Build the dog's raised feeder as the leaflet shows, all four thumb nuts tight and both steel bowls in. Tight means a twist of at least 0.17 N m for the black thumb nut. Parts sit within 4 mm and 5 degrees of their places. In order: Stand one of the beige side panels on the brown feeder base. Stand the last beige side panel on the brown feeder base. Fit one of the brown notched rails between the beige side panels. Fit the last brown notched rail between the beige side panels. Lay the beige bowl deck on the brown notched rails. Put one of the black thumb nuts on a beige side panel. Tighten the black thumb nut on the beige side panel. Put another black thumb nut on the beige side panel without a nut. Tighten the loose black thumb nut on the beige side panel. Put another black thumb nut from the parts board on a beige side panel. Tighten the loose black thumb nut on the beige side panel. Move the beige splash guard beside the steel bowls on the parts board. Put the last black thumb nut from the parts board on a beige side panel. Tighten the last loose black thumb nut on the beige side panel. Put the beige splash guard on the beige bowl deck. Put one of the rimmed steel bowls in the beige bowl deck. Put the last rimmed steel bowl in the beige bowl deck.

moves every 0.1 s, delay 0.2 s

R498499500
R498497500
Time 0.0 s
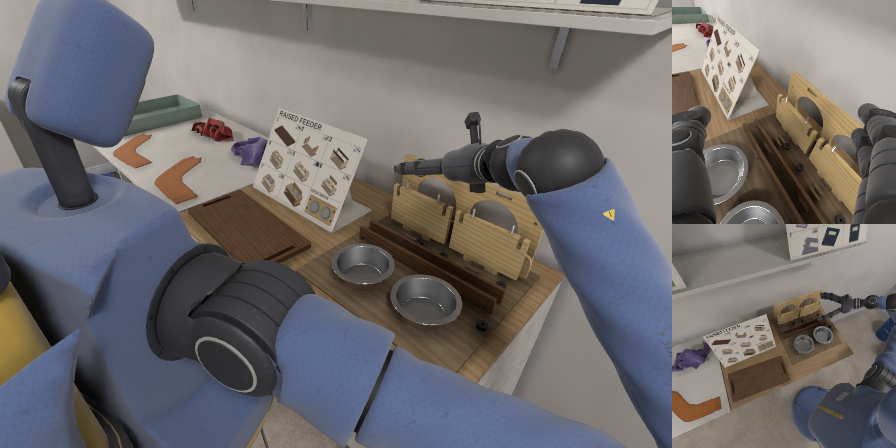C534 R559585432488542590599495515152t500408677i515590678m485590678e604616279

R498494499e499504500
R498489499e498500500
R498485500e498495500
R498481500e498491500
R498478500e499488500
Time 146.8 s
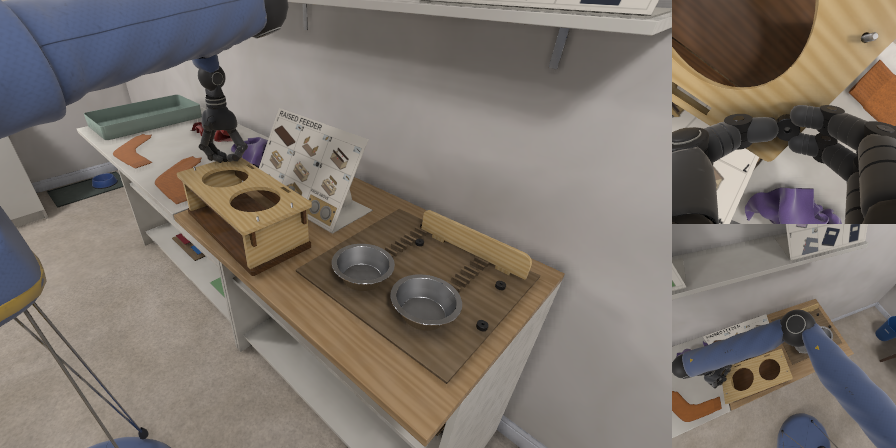C534 R411633540500600500404500528010t500483658i515515660m485515660e463513451

R498498499500533500500e500507501
R498498499500528500500e498499501
R499498500500519500500i500492495m500484493e494494503
R499498500
hold
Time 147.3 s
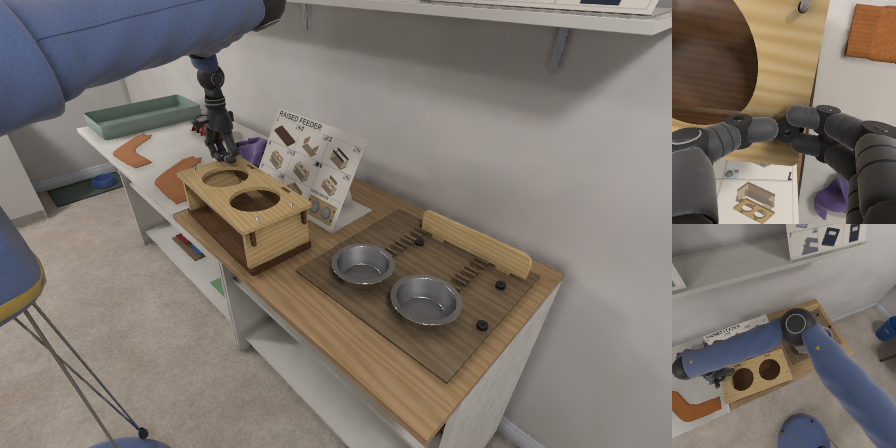C534 R410633540500600500434500575009t500483658i515511659m485518660e462510451

R499498500500501500500
hold
Rt500512493i500494495
Rt500506497i500497498m500492497
Rt500499500i500501500m500499500
Rt500498500i500502500m500501500
Rt500497500i500503500m500502500
Rt500497500i500505500m500503500
Rt500491502i500513500m500507500
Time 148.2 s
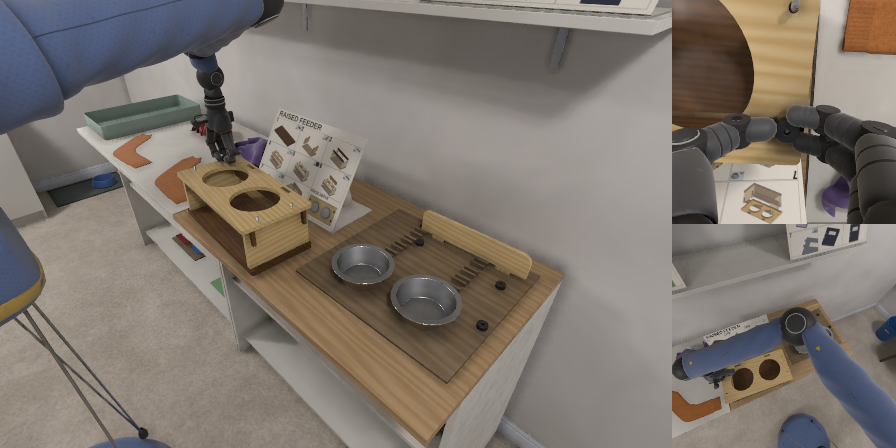C534 R410632540500600500436500577012t500481658i515512660m485520661e462508451

Rt500494500i500516500m500508499
Ri500515500m500504499
Ri500506500m500500499
Ri500500501m500498500
Ri500497500
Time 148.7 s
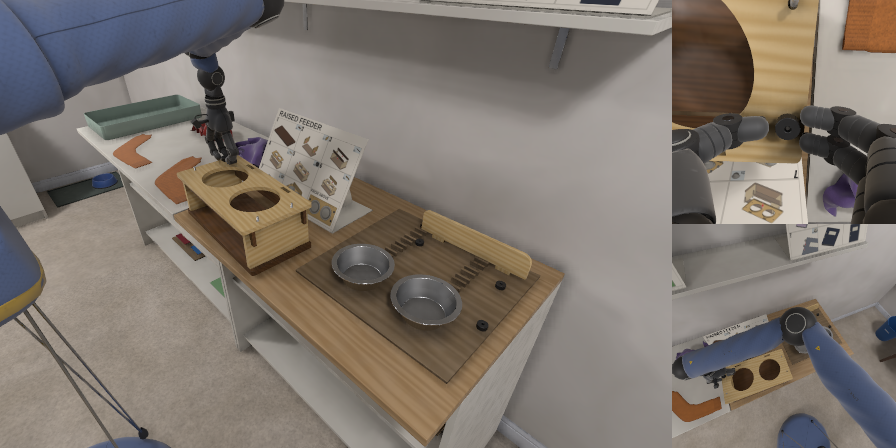C534 R411632540500600500437500578031t500473659i515527659m485528660e462508451

hold
Ri500498500
hold
hold
Re501510501
Re504518500
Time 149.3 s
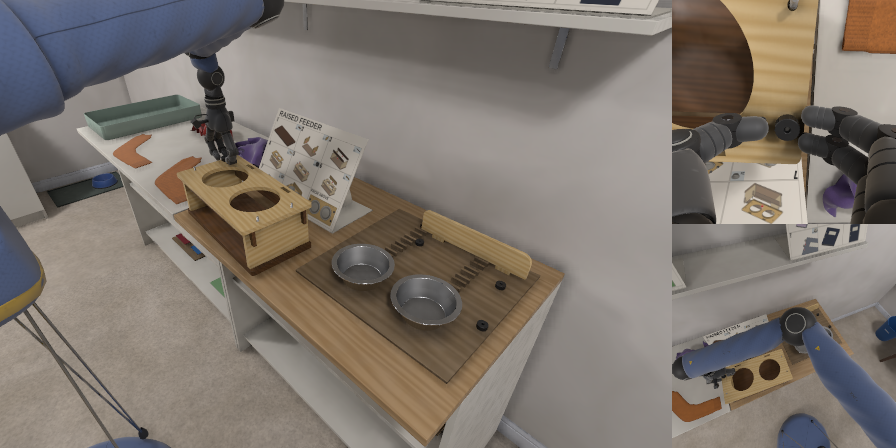C534 R410632540500600500437500578030t500473658i515526660m485526660e462508451

Re506524499
Re504526500
Re503525500
hold
hold
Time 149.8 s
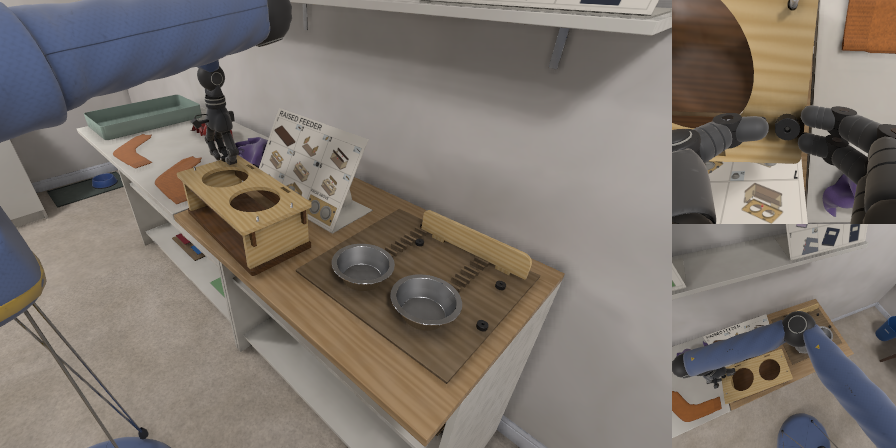C534 R411632540500600500437500578030t500473658i515526660m485526660e465516450

hold
hold
hold
R499497500
R501485498500498500500e498482500
R505472496500494500500e498459497
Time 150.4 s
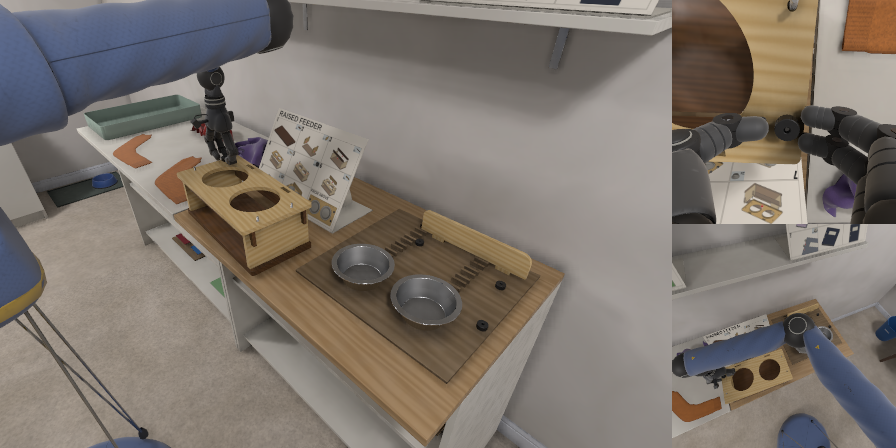C534 R410632540500600500437500578030t500473658i515525660m485526660e465519450

R516467489500485499500e502442490
R528471481500476500500e510443482
R540478475500472500500e523457473
R548484471499471501500
R551491467499472501500e538490466
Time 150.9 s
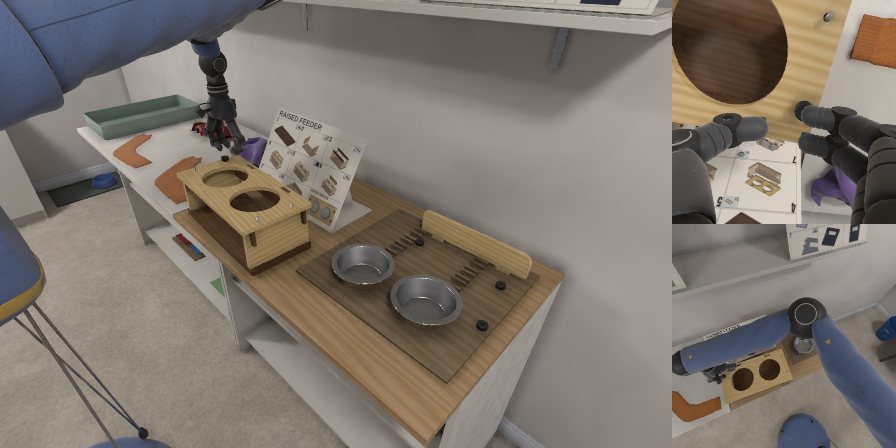C534 R417621536501600500422501563030t500473658i515525660m485526660e467498445

R552495467499475500500
R552498466499477500500
R551499467499479500500
R551501467500480500500e529494465
R551503467500481499500e525492466
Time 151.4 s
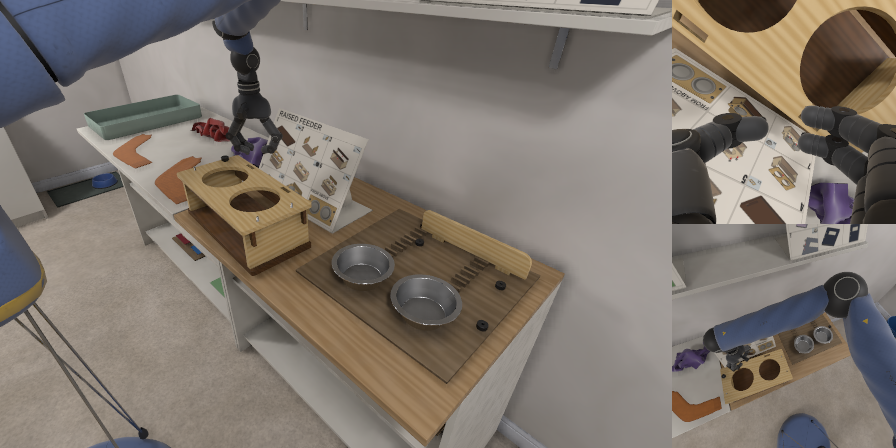C534 R444617519500600500402500519030t500473658i515525660m485526660e486488427

R551503467500482499500e524494466
R551504467499482500500e523497466
R552505467499483500500e528510463
R552506467500483500500e529515461
R551507467500484499500e527517462
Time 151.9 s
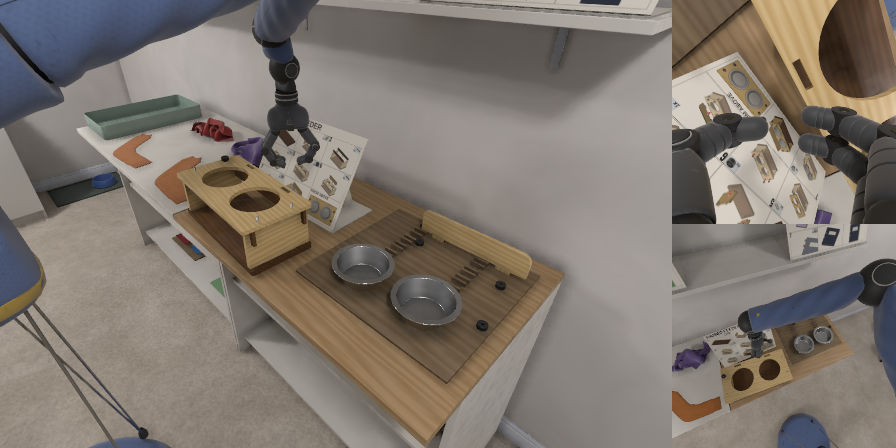C534 R472619502500600500401500484030t500473658i515525660m485526660e500484407

R551506468500484499500e525519462
R551507468499484499500
R551508467499483499500e518514466
R551508468500483499500e518518465
R552509468500484500500e518523464
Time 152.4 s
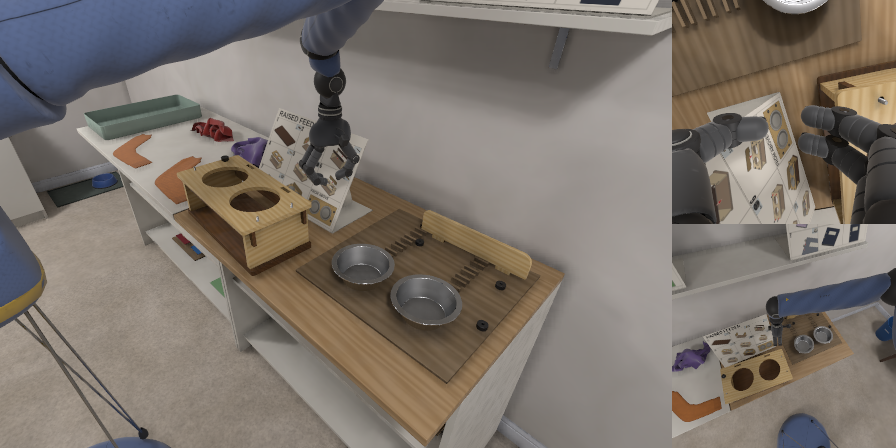C534 R500623484500600500411500455030t500473658i515525660m485526660e514491385

R552508468500484500500e514518469
R552509468500484499500e511513472
R551509469500483499500e511519472
R551509469500483499500
R552509469500483499500
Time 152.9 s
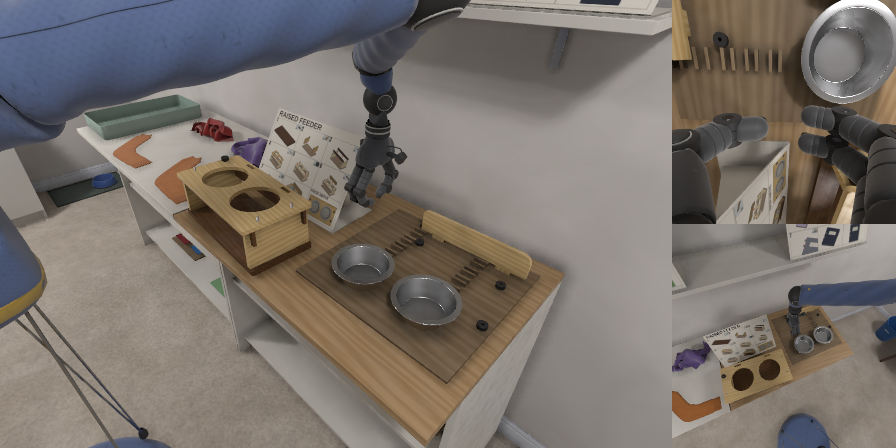C534 R529629467500600500429500430030t500473658i515525660m485526660e523499366

R552509470500482499500e506516482
R552510470500481499500e506519484
R553510469500481499500e504515490
R553509471500480499500e503517493
R552509472500479499500e503520495
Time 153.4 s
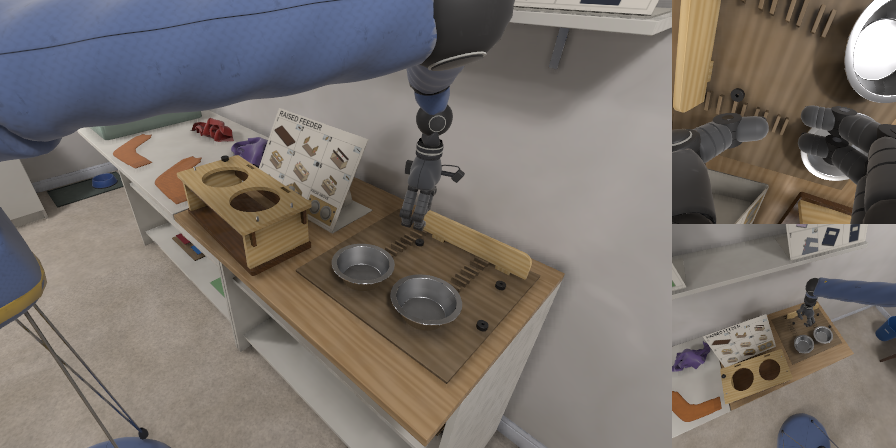C534 R557635451499600500456500410030t500473658i515525660m485526660e527507354

R554510471500477499500e502518501
R554509473500475499500e501519507
R551508477500472498500e499517516
R547509481500471498500e498521520
R538516487500474498500e496526526
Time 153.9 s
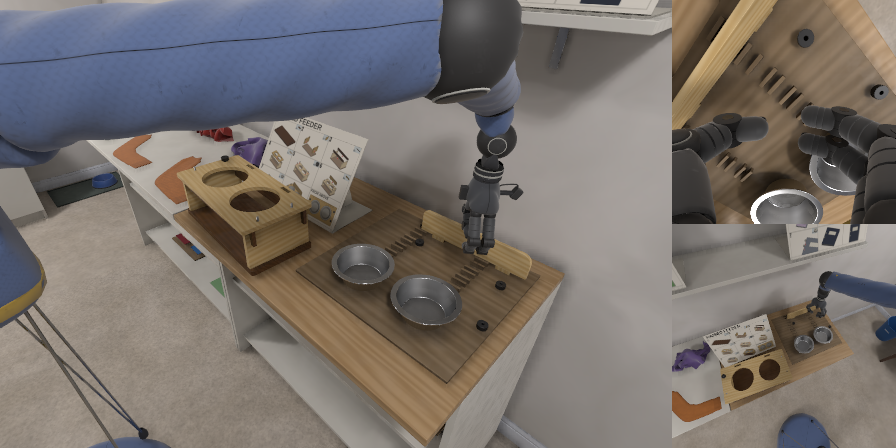C534 R586641436499600500495500400030t500473658i515525660m485526660e528514351

R528527490500480499500e496532528
R515528496500488499500e496533523
R504524498e496528515
R497513500e498518509
hold
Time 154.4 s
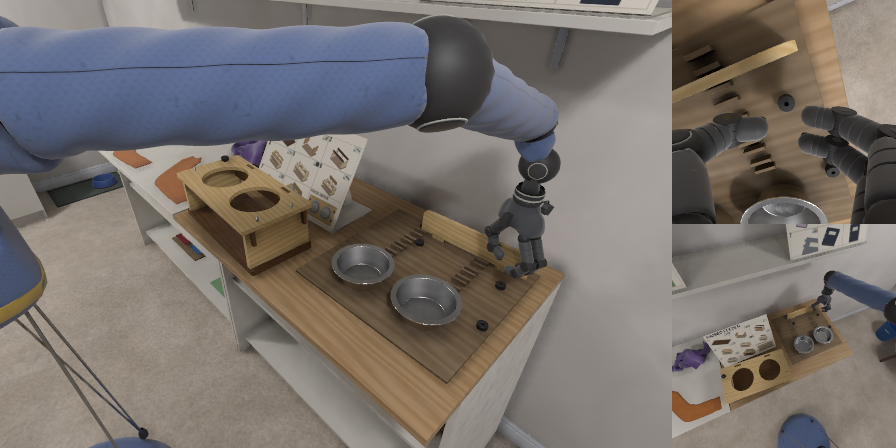C534 R605652429499600500534500406030t500473658i515525660m485526660e527525360

hold
hold
hold
hold
hold
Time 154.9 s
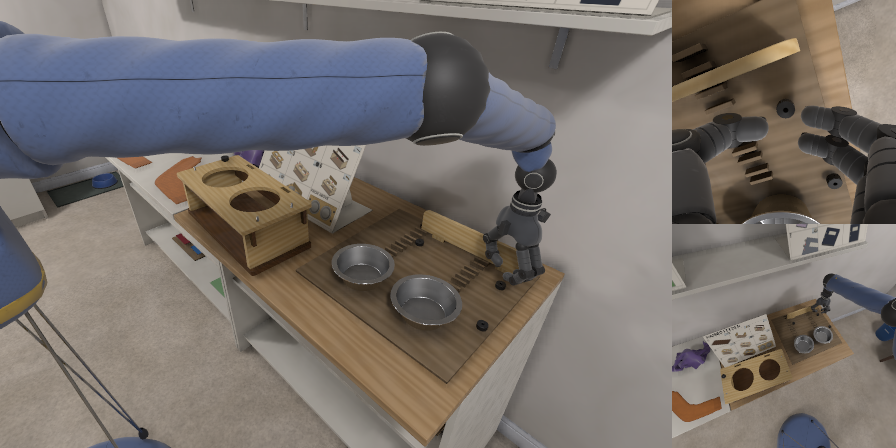C534 R605655429500600500535500406030t500473658i515525660m485526660e527528360

hold
hold
R498497499
hold
hold
hold
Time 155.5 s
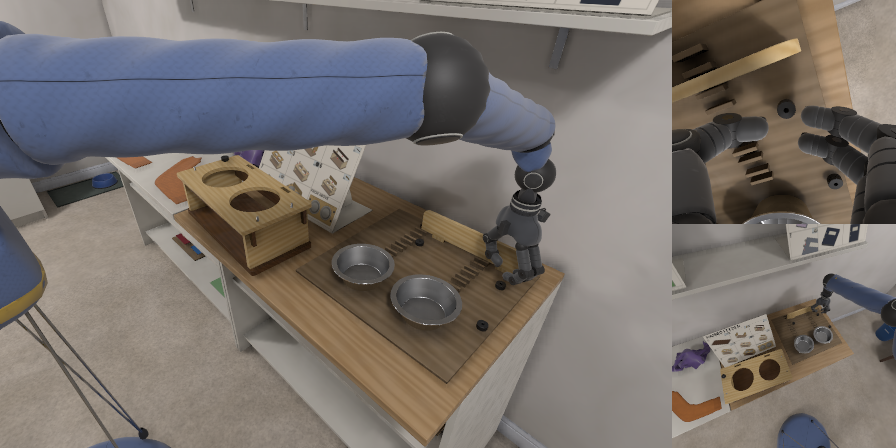C534 R605655429500600500535500406030t500473658i515525660m485526660e527528360

R498506500
R498515500
R498521500
R499521499
R499518499e494517516
R499513499e494514515
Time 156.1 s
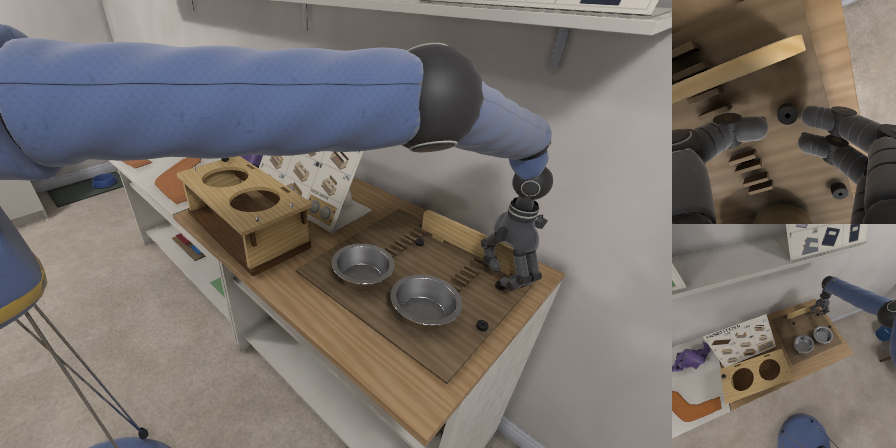C534 R605661429500600500535500406030t500473658i515525660m485526660e526532362

R498506500e495512512
Re496510508
hold
Rt500503500i500496500m500496500
Rt500504500i500495500m500495500
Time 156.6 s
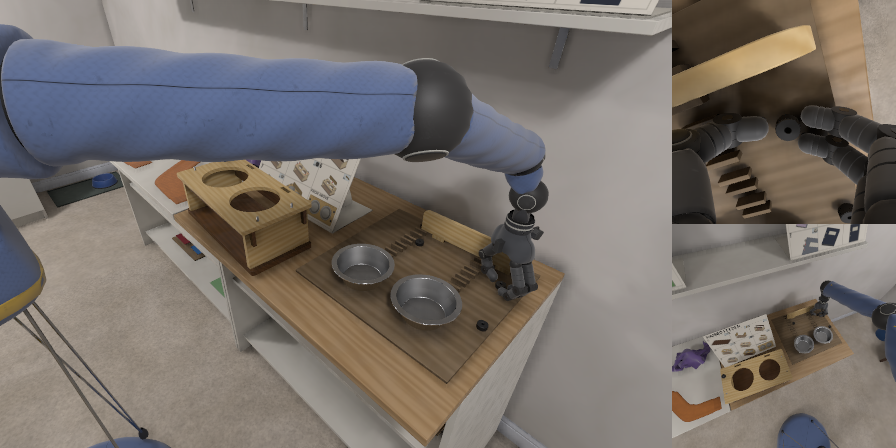C534 R605668429500600500535500406030t500473658i515525660m485526660e525536365

Ri500495500m500495500
Rt500503500i500495500m500495500
Rt500503500i500495500m500495500
Rt500503500i500495500m500495500
Rt500503500i500495500m500495500
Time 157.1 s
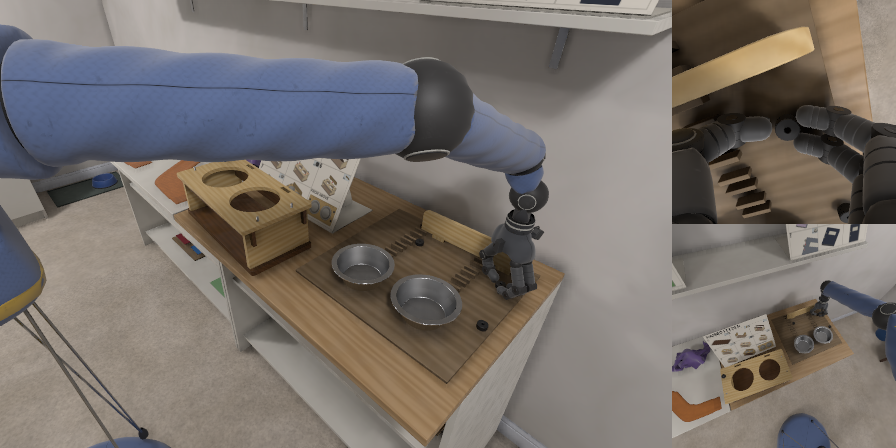C534 R605668429500600500535500406021t500477658i515520660m485520660e525535365

Rt500499500i500495500m500499500
Rt500501499i500499499m500499499
Rt500505497i500497498m500496498
Rt500508496i500496497m500494497
Rt500506497i500497498m500496498
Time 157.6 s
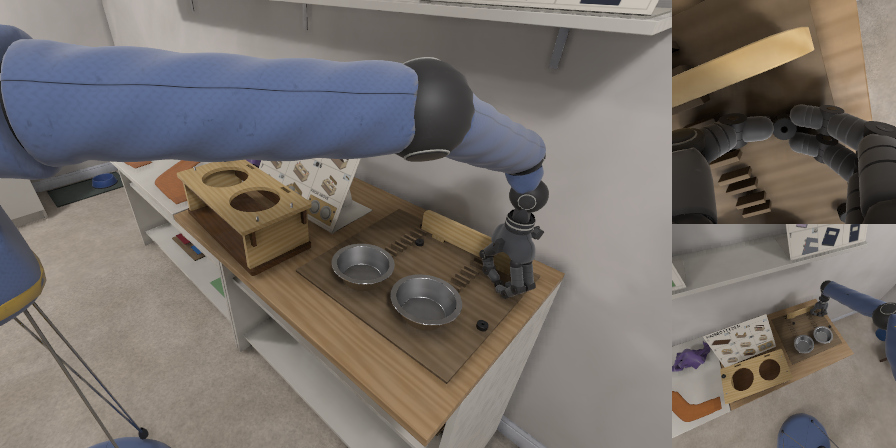C534 R605668429500600500535500406015t500478659i515515661m485516660e525535365

Rt500506498i500495498m500494498
Rm500494497
Rm500493497
Rt500506498i500494497
hold
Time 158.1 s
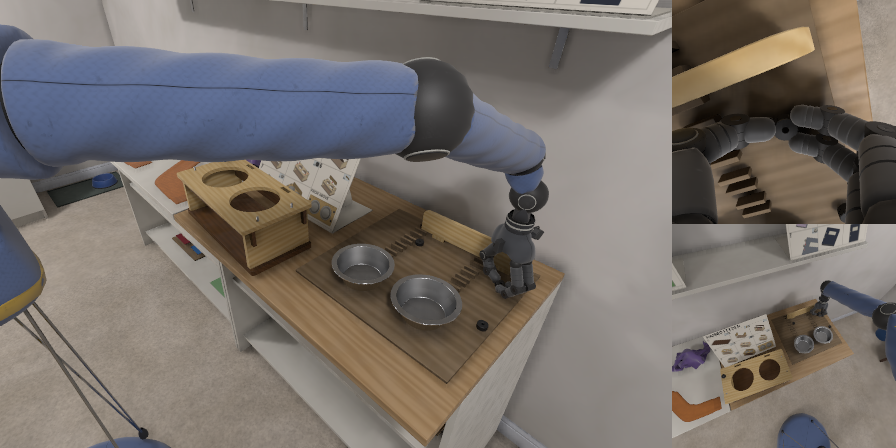C534 R605668429500600500535500406013t500481658i515515660m485516660e525535365

R497496499500499500500
R496484499
R493471500500498500500t500507497i500493497m500493496
R478463502500494500500m500492496
R461463503500489500500
R446471505500485500500t500508497i500492496
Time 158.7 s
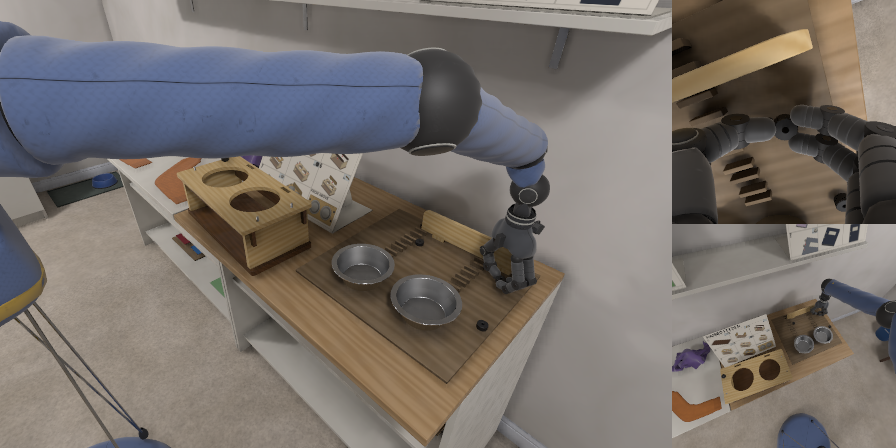C534 R604662429500600500536500407012t500481658i515515660m485516660e526531362

R438480506500482501500
R435485507499481501500
R436485507499481501500
R435485507500480501500
R435486507500480502500
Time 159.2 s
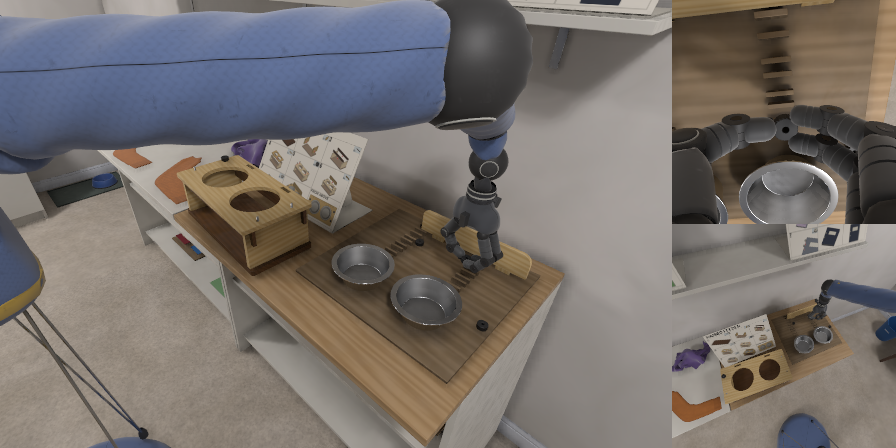C534 R578649432501600500560499420012t500481658i515515660m485516660e529517344

R435485507499481502500
R435485507499481501500e499489502
R435485508500481501500e499489503
R435485508500480502500e499491506
R436485508499480502500e499493509
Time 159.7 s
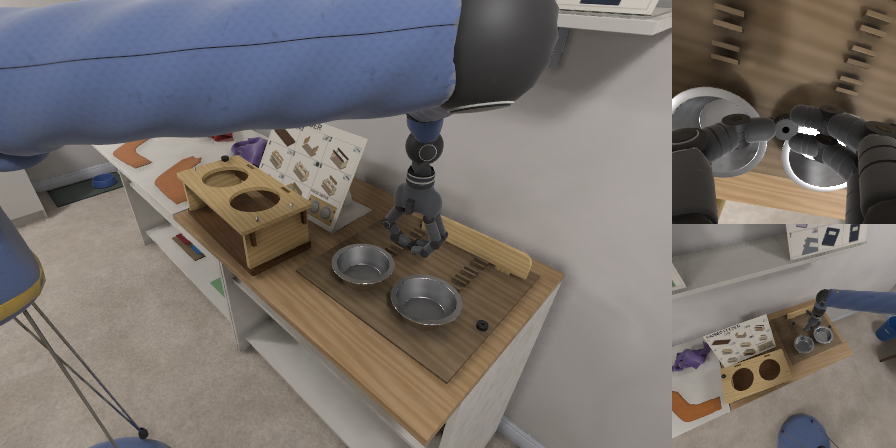C534 R545642436502600500584499446012t500481658i515515660m485516660e529510337

R435486507499481501500e498492514
R435486507499481501500e498492516
R436485508500481501500e498493517
R435485508500481501500e497491521
R435485507499481501500e496491526
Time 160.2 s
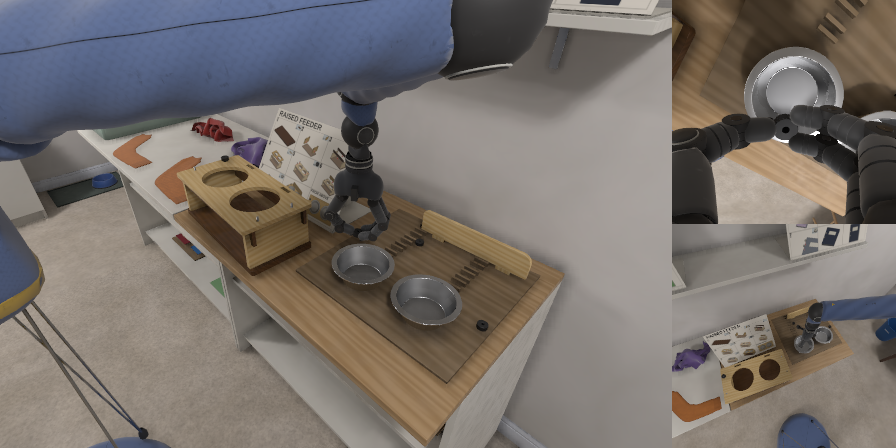C534 R512635440501600500598499478012t500481658i515515660m485516660e528505342

R435485507499481501500e494491531
R435485508499481501500e493489533
R436485508500481501500e491491535
R438486507500481501500e489491537
R446490505499483501500e490492534
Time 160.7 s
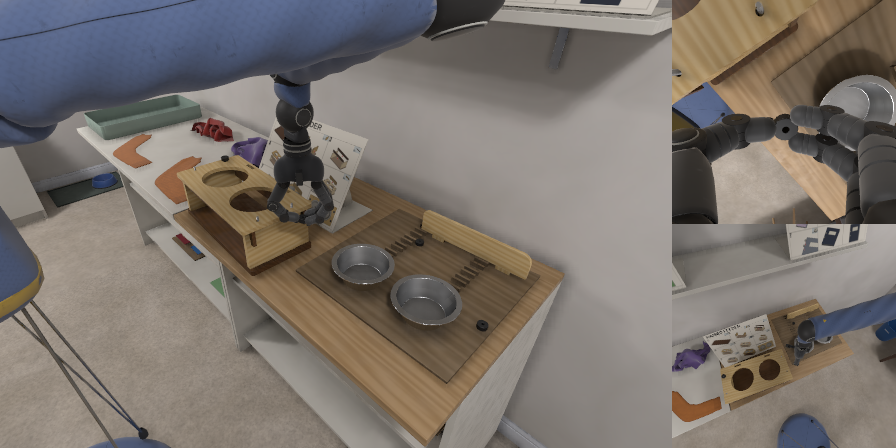C534 R478627444501600500599499513012t500481658i515515660m485516660e525498357

R456496504499487501500
R473507503500492501500
R488515501t500507497i500492495m500491495
R496511500
R498503500500500501500
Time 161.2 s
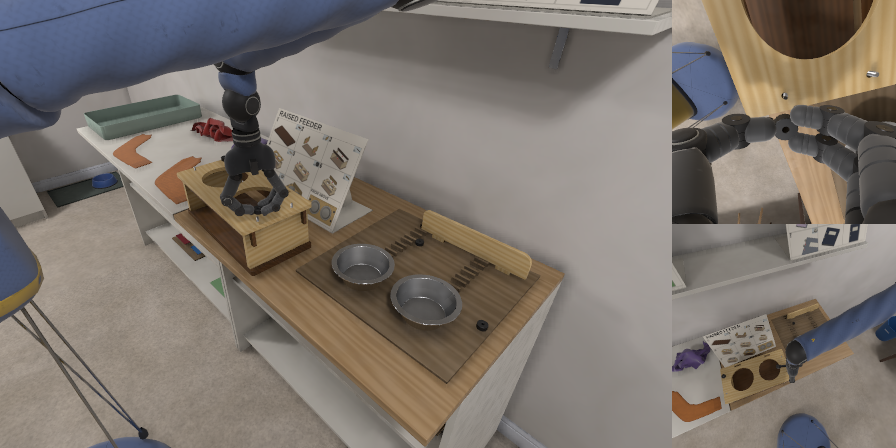C534 R453625447501600500592499539012t500481658i515515660m485516660e520495374

R498499500
hold
hold
hold
hold
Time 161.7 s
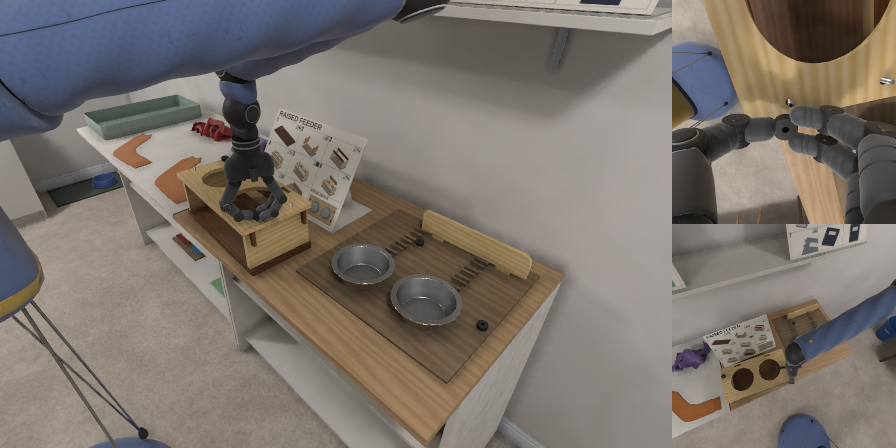C534 R453628447500600500592500540012t500481658i515515660m485516660e520497376

hold
R499499500
R500500500
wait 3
R497498506
R495498512t500506498
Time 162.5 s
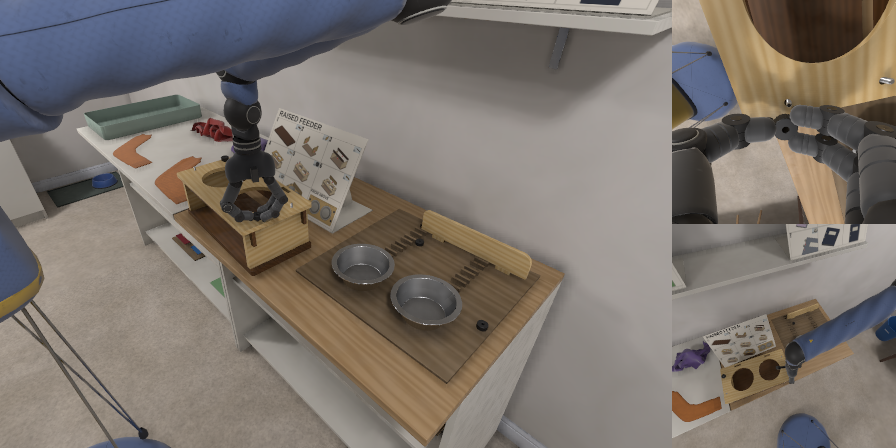C534 R453628447500600500592500539012t500481658i515515660m485516660e520498375

R495499512
R496500507
R498500503
R498501500
R498502499
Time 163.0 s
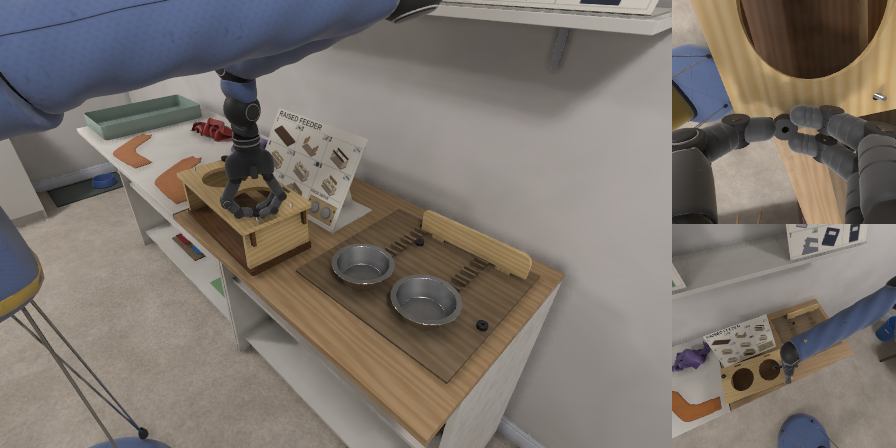C534 R452629451500600500592500539012t500481658i515515660m485515660e519498379

R498503499
R499503500
R499504500
R499505500
R498506500
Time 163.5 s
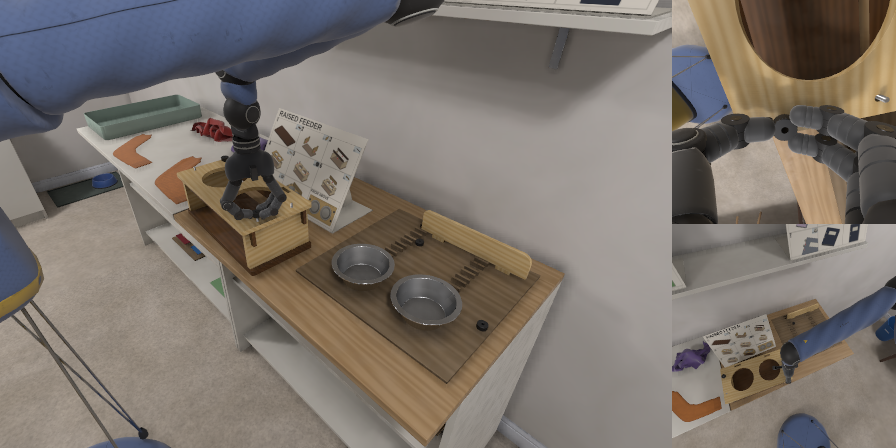C534 R452630451500600500592500539012t500480658i515515659m485515659e519499380

hold
R499504499
hold
hold
R498498499500520500500e500501499
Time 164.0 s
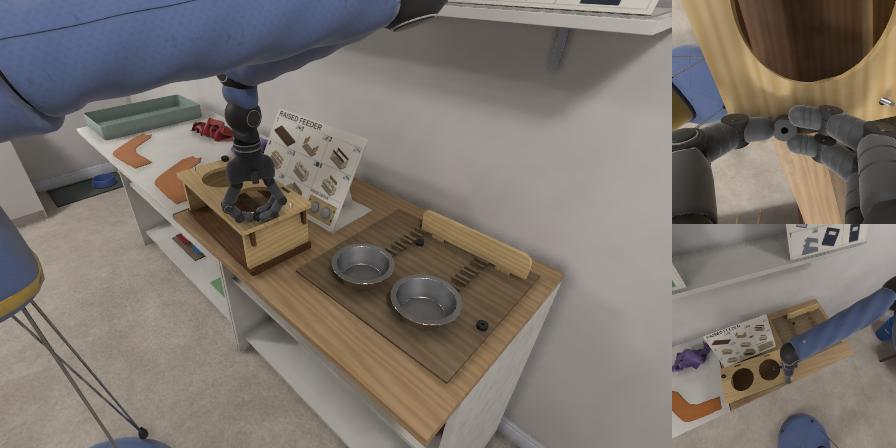C534 R452632451500600500592500539011t500480658i515514659m485514659e519500380

R498498500500540500500
R498499500500548499500
R498499500500549499500
R497499501500549500500e502507498
R498499501500549500500
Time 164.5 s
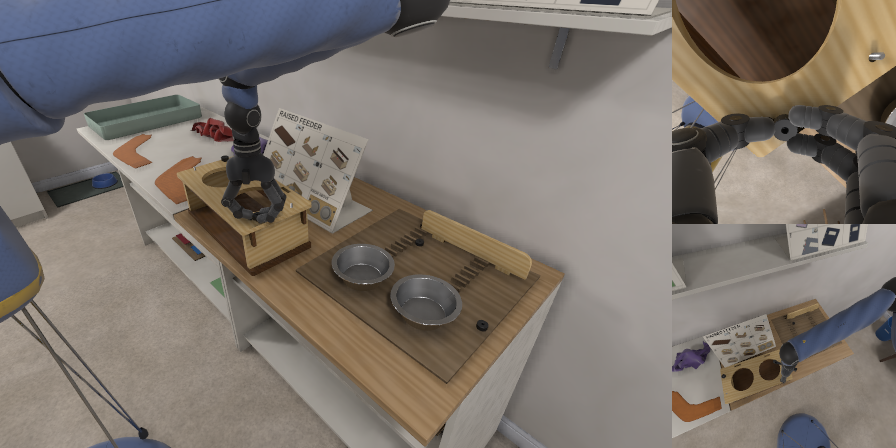C534 R452632451500600500599500487011t500480658i515514659m485514659e519502380

R498499501500549499500
R498499501500549499500e503508497
R499499501500548500500
R499499501500548500500
R499499501500548499500t500508497i500494497m500493497e502507498
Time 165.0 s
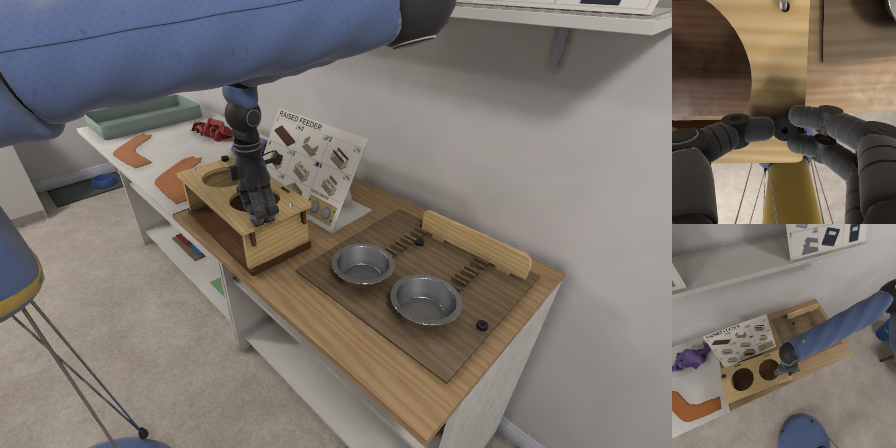C534 R452632452500600500551500414011t500480658i515514659m485514659e520505380

R500499501500549499500
R500499501500549499500
R500499501500549500500e502507496
R501499500500549500500
R501499500500549499500
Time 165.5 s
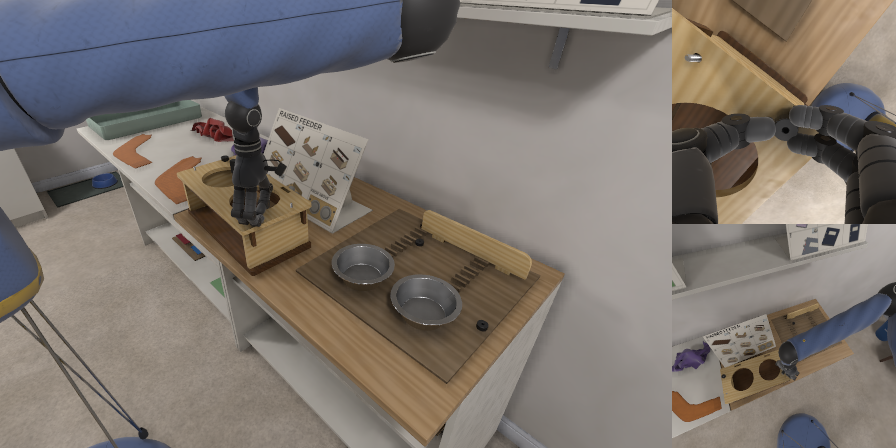C534 R452632452500600500465500406011t500481659i515514659m485514659e521509379

R500499500500548499500e503507495
R500499500500548500500
R500499499500549500500e502506495
R500499499500549499500
R500499499500549499500
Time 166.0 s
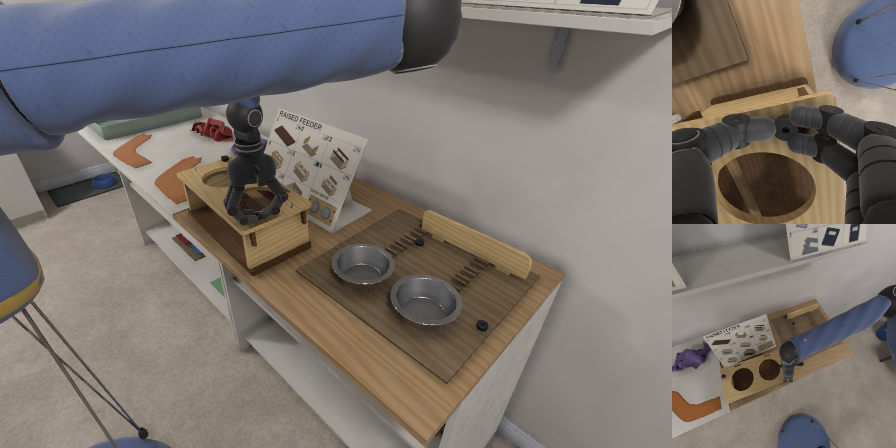C534 R453632452500600500405500468011t500481659i515514659m485515660e522512377

R500499499500549500500e502507495
R499499498500549500500
R499499498500548500500
R499499498500548500500e502508495
R498499498500549500500
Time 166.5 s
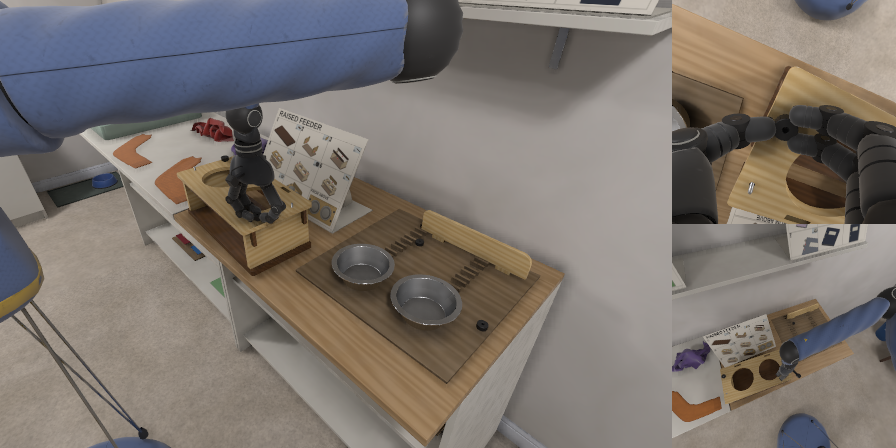C534 R453632451500600500416500554011t500481659i515514659m485515660e522515376

R497499498500549500500e501505497
R497499499500549500500
R497499499500548500500
R496499499500548500500e501507497
R496499499500548500500t500507496i500494497m500494497e500503499
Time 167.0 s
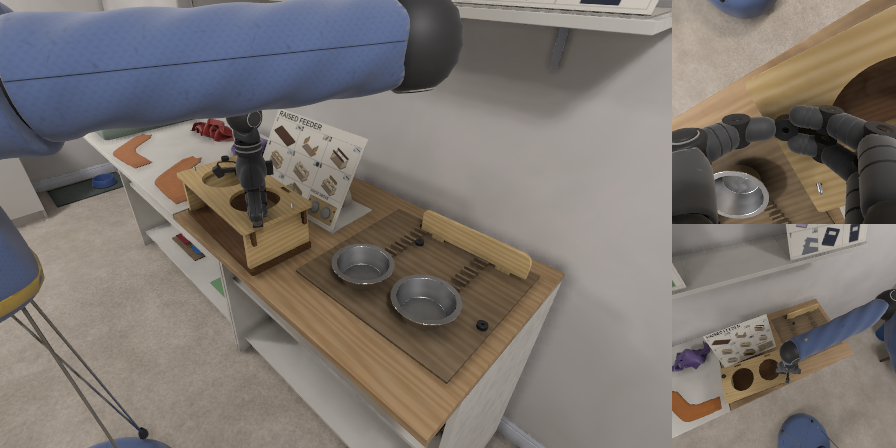C534 R453632451500600500489500599011t500481659i515514659m485515660e523518376

R496499499500537499500t500503499i500498499m500497499e500496501
R497499499500522499500t500499500i500501500m500501500e499487502
R497499499500510500500t500498500i500502500m500501500
Rt500496500i500503500m500502500e501495497
Rt500496500i500504500m500503500
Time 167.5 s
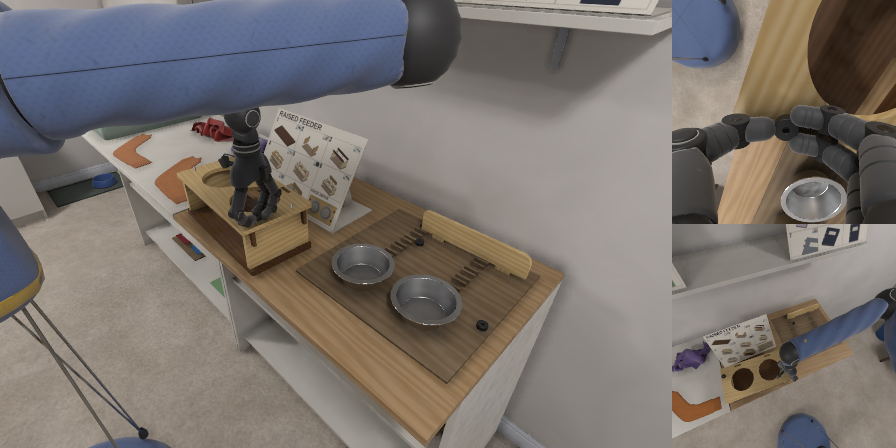C534 R452632451501600499551500586014t500480659i515516660m485516660e522517377

Rt500496500i500507500m500507500
Ri500508501m500507500
R499499500500485500500m500506500
R500499500500466500500i500502500m500502500
R500499500500454500500i500499500m500499500e501495497
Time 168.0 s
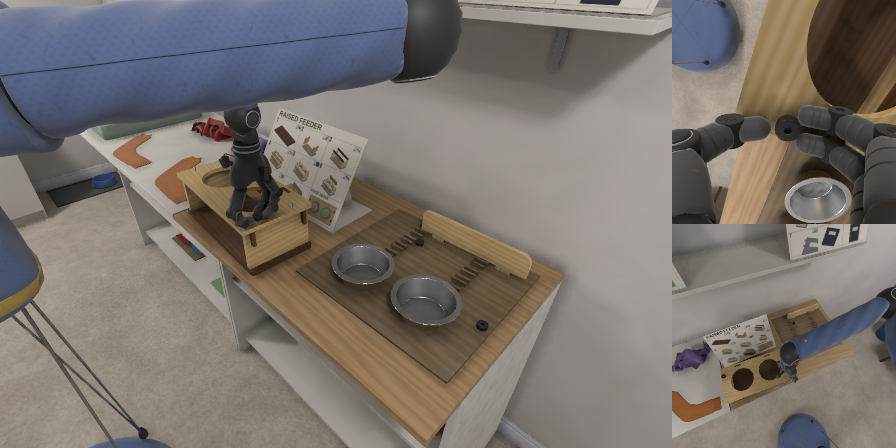C534 R452632451500600499550501587026t500475659i515524660m485524660e522515377

R500499499500451500500
R500498500500451500500e501494497
R500498500500451500500
R500499501500451500500e501495498
R500499501500451500500
